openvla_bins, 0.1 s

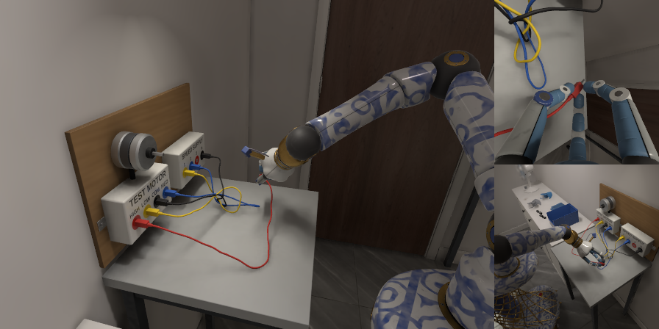R 51 33 861, -27 31 91, 68 -61 41, 15, tips 0 -13 150, 18 10 147, -9 9 150. Camera 505, 2 -90 -43

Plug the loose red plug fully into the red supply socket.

120 125 131 128 116 122 0 128 128 128 128 128 128 128 128 128
